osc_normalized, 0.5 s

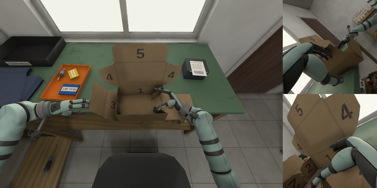R 419 -70 841, -3 100 -9, 99 4 14, 81, tips 15 -12 101, 18 89 104, 3 89 105. L 362 238 852, 21 -62 -76, -22 73 -65, 53, tips 13 -7 104, 18 -71 105, 4 -76 105. Base. Head 0 45. Camera 187 2 1262, 52 0 -85, 0 -100 0

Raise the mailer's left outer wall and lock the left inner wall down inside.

[-0.001, -0.002, 0.002, 0.000, 0.000, 0.000, -1.00, 0.000, 0.000, 0.000, 0.000, 0.000, 0.000, 0.000, 0.000, 0.000, 0.256, -0.437, 0.187, 0.157, -0.152, -0.328, -0.56, 0.000, 0.001, 0.000, 0.000, -0.003, 0.000, -0.006, 0.007, 0.001, 0.000, 0.000, 0.000, 0.000, 0.000]
